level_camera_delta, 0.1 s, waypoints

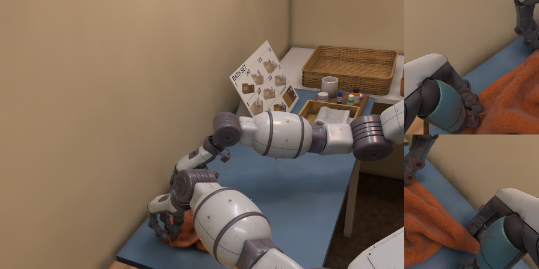R -99 871 1120, -1 100 -1, -100 -1 7, 47, tips 21 24 153, 30 91 155, 6 91 154. L -165 870 941, -2 100 0, 88 2 -48, 0, tips 21 -46 154, 34 -62 154, 6 -64 155. Camera 1693, -4 50 86, 100 8 0

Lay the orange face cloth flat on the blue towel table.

R499505500501501500501t500501500i500500500m500500500 L500505500500500500501t503473490i495514494m500508496
